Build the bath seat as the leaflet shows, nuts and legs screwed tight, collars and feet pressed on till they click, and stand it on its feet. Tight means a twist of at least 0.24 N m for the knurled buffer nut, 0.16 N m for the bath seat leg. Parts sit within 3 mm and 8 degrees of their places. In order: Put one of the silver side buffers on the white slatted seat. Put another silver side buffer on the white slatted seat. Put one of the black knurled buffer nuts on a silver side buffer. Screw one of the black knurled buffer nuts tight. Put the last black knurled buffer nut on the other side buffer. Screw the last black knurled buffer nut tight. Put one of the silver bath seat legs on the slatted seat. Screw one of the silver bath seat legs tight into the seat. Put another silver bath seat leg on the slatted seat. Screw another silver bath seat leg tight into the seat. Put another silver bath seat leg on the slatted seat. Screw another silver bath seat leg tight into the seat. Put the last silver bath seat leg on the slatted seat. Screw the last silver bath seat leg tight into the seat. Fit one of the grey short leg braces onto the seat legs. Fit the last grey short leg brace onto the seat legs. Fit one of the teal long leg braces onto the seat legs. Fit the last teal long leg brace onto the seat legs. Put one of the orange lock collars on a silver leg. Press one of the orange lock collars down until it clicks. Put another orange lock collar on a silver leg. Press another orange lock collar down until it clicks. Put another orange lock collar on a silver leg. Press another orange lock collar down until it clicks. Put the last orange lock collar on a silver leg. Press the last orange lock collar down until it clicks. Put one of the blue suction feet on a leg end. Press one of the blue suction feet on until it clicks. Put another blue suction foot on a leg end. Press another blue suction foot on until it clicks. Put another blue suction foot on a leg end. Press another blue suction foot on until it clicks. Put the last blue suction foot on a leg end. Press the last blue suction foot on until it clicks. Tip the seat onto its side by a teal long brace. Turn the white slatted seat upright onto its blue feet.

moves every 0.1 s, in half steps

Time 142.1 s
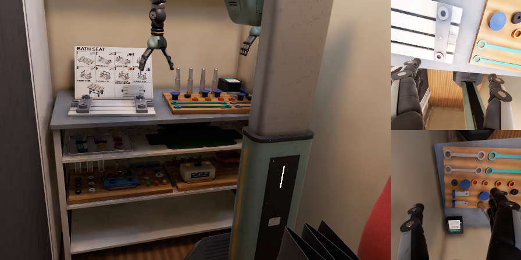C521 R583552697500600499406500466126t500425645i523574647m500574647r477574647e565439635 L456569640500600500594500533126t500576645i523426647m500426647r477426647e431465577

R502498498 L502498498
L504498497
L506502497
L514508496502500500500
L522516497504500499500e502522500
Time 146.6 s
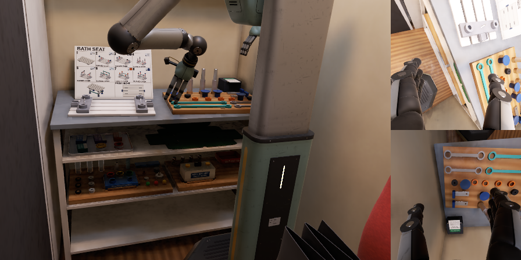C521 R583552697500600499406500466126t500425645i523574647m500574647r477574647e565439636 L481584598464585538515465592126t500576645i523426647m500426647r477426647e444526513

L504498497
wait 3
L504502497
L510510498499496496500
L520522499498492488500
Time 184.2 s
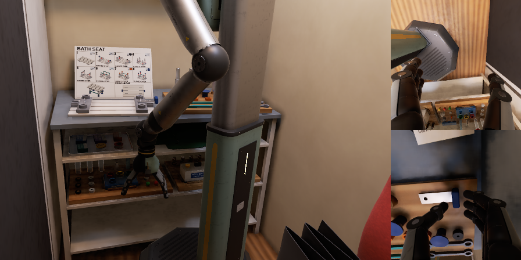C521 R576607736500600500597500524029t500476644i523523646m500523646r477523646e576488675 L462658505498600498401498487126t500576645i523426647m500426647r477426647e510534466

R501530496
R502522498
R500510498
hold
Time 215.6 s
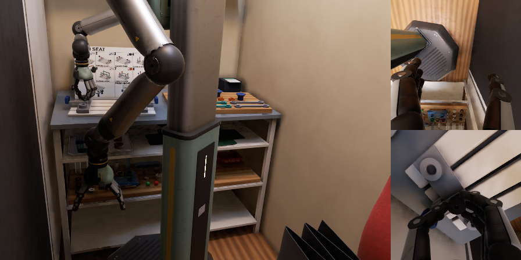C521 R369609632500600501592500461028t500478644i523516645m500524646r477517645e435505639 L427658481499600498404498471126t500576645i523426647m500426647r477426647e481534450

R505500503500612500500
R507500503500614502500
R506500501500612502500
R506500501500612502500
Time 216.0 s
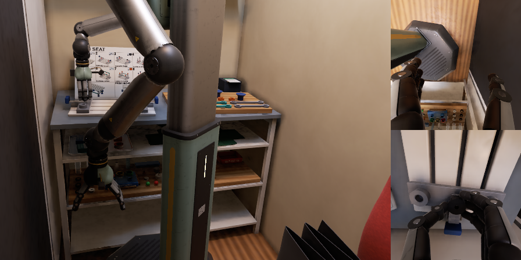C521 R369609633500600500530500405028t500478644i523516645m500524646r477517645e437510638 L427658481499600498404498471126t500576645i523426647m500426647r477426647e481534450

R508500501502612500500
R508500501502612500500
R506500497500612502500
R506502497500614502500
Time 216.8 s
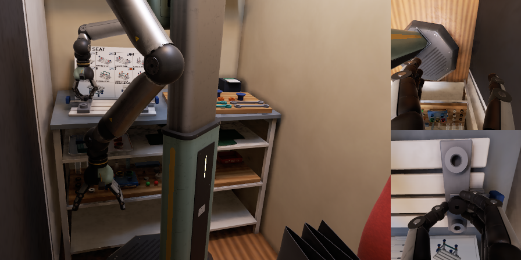C521 R370609632500600500401500484028t500478644i523516645m500524646r477517645e441519635 L427658481499600498404498471126t500576645i523426647m500426647r477426647e481534450

R503502493500614502500
R503500493502610500500
R501502492502612500500
R501502492500604502500
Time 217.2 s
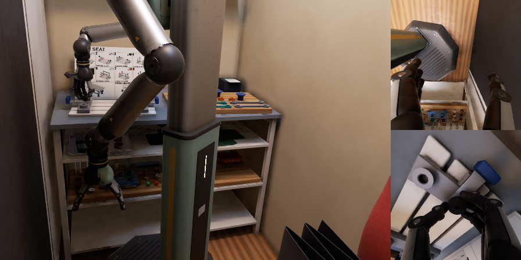C521 R370609632500600501423500564028t500479644i523516645m500525646r477517645e442523632 L427658481499600498404498471126t500576645i523426647m500426647r477426647e481534450

R501500494500564502500
R503500495500522500500
hold
hold
R502498500500500500500
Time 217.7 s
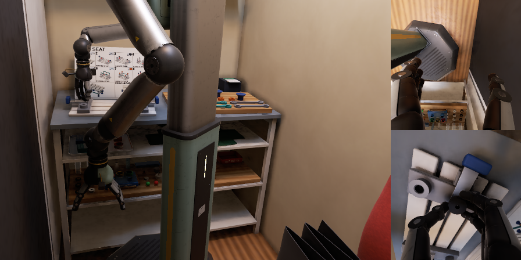C521 R370609632500600501437499577028t500479644i523516645m500525646r477517645e443525631 L427658481499600498404498471126t500576645i523426647m500426647r477426647e481534450

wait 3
Rt500505499m500488497
Rt500502500m500495499
Rt500499500m500501500
Ri500501500r500501500
Ri500502500m500501500r500502500
Rt500499500
Rt500497500i500503500m500502500r500503500
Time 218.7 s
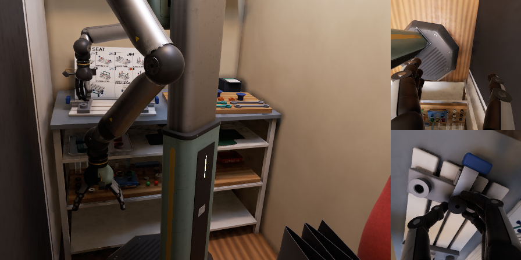C521 R371609632500600501437500578032t500477644i523518645m500527646r477518645e443525631 L427658481499600498404498471126t500576645i523426647m500426647r477426647e481534450

Rt500492500i500508501m500506500r500508501
Rt500491500i500511501m500508500r500511501
Ri500510501m500505500
Ri500507501m500502500r500506501
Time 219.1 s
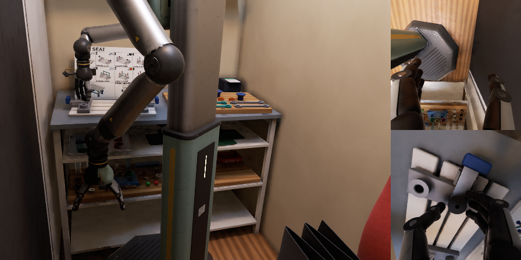C521 R371609632500600501437500577046t500469645i523527646m500533646r477528646e443525631 L427658481499600498404498471126t500576645i523426647m500426647r477426647e481534450

Rm500499500
R502498498500496500500m500498500r500502500
R502500498500460500500m500497500
R502500498500416500500i500501500r500501500
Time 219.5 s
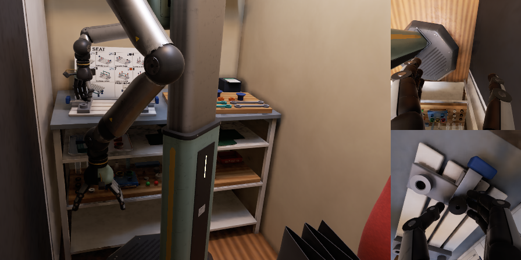C521 R371609632500600501421500562046t500468645i523530646m500532646r477530646e443524631 L427658481499600498404498471126t500576645i523426647m500426647r477426647e481534450

R502500500498390500500
R502498502498388498500
R503498504500386498500
R500498502500386500500
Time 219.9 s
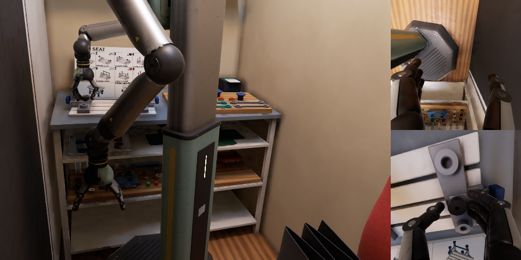C521 R371609632500600500402500481045t500468645i523530646m500531646r477530647e441520634 L427658481499600498404498471126t500576645i523426647m500426647r477426647e481534450

R500498502500384500500
R500498502500386498500
R500496502500384498500
R500498500498386498500
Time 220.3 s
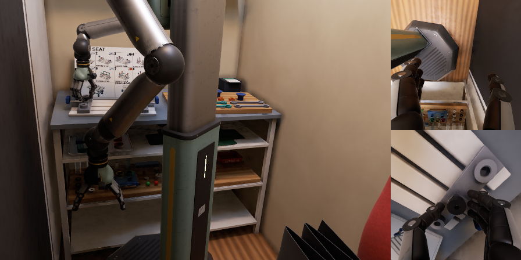C521 R370609633500600501452501412045t500468645i523530646m500531646r477531647e440516636 L427658481499600498404498471126t500576645i523426647m500426647r477426647e481534450

R500498500498388498500
R498498498500386500500
R498498498500386500500
R500496498500388498500
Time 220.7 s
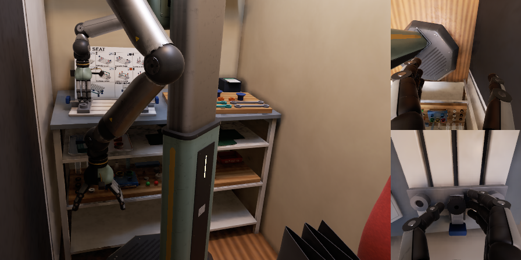C521 R370609632500600501536500407045t500468645i523530646m500531646r477531647e438512638 L427658481499600498404498471126t500576645i523426647m500426647r477426647e481534450

R500496498500388498500
R500498498498388500500
R500498498498388500500
R502498498500384500500
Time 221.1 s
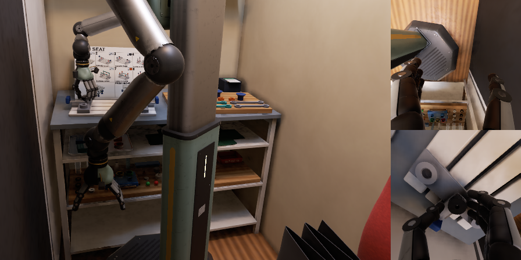C521 R369609632500600500594500467045t500468645i523530646m500531646r477531647e436507639 L427658481499600498404498471126t500576645i523426647m500426647r477426647e481534450

R500498498500388500500
R502498498500386498500
R501498496500384498500
R502496498500384500500
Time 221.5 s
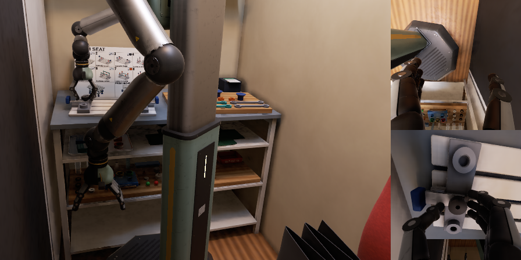C521 R369609632500600500586500551045t500468645i523530646m500531646r477531647e433502639 L427658481499600498404498471126t500576645i523426647m500426647r477426647e481534450

R502496500500388500500
R504498499500386500500
R504498497500386498500
R502498500500390498500
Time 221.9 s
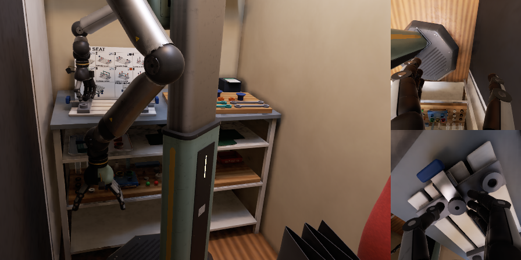C521 R370609631500600501517499598045t500468645i523530646m500531646r477531647e431496640 L427658481499600498404498471126t500576645i523426647m500426647r477426647e481534450

R502498500500424500500
R502498498500472500500
R502498500500496500500
hold
hold
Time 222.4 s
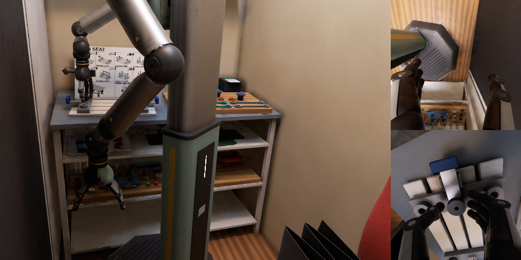C521 R370609632500600501495499600045t500468645i523530646m500531646r477531647e430493639 L427658481499600498404498471126t500576645i523426647m500426647r477426647e481534450

hold
hold
R504498499
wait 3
Rt500502500i500497500m500498500r500497500
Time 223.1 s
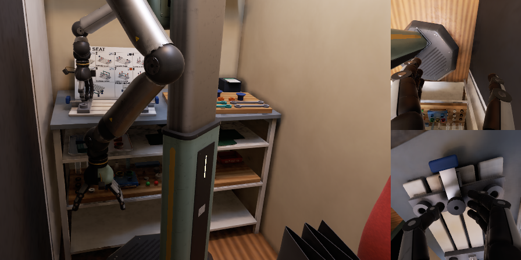C521 R370609632500600501495499600045t500468645i523530646m500531646r477530647e430493640 L427658481499600498404498471126t500576645i523426647m500426647r477426647e481534450

Rt500506500i500494500m500494500r500494500
Rt500509500i500491500m500491500r500491500
Rt500511500i500489500m500489500r500489500
Rt500501500i500499500m500499500r500499500
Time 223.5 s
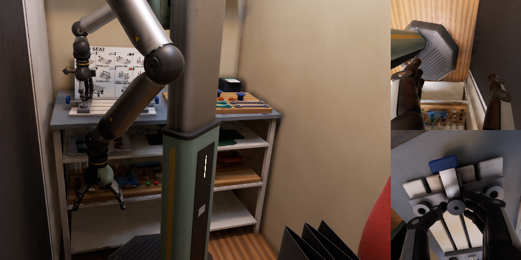C521 R370609632500600501495499600031t500476645i523521647m500524647r477521647e430493640 L427658481499600498404498471126t500576645i523426647m500426647r477426647e481534450

Rt500502499i500500499m500499499r500500499
Rt500505498i500500499m500497499r500500499
Rt500508497i500498499m500495498r500497499
R502498498500518500500t500509497i500496499m500493498r500495499
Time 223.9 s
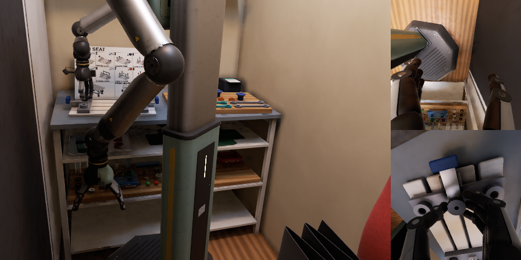C521 R370609632500600501496499600030t500477644i523521646m500525646r477521646e430493640 L427658481499600498404498471126t500576645i523426647m500426647r477426647e481534450

R502498500500562500500
R500498500500600502500i500497500m500492499
R500498500500614502500i500498500
R502498500500614502500i500498500m500491498r500499500
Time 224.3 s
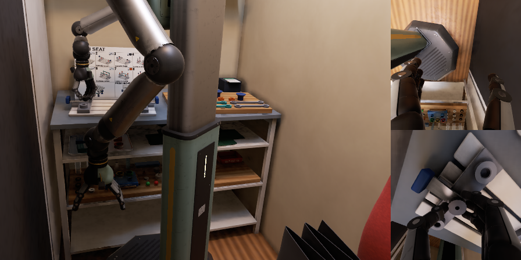C521 R370609632500600500564500577029t500478643i523518645m500525647r477518645e432498640 L427658481499600498404498471126t500576645i523426647m500426647r477426647e481534450

R502498500500614502500t500507499m500490498r500499500
R502500500500614502500
R502500500500614502500i500499500r500499500
R504500499500616502500t500508498i500498500m500489498r500498500
